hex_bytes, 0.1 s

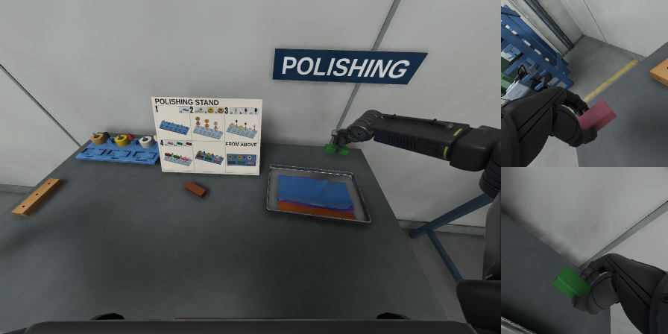R 358 462 522, 0 100 1, 22 -1 97, 25, tips 13 20 104, 20 58 105, 5 58 105, -8 34 48, -18 34 43. L -785 461 103, 0 100 0, 100 0 -1, 25, tips 13 -21 104, 20 -59 105, 5 -59 105, -8 -35 47, -18 -35 43. Base. Head 0 48. Camera 558, 0 74 67, 100 0 0

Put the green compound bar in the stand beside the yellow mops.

81F7947DA800800800DEC8008008008008008008008008008008008008008008008818B87E68077FE8C1DEB800800800800800800800800800800800800800800800800800800800800
